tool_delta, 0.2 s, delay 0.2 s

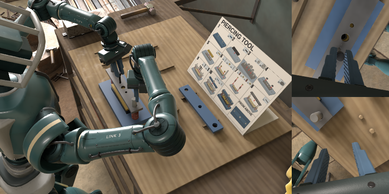R -10 837 706, 0 100 0, 100 0 -3, 41. L -114 889 887, 17 97 -18, -74 1 -67, 14. Base. Camera 1065, 0 76 65, 100 1 0

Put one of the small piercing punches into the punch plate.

R528515515500500504488 L496500514500500500486 B500500500
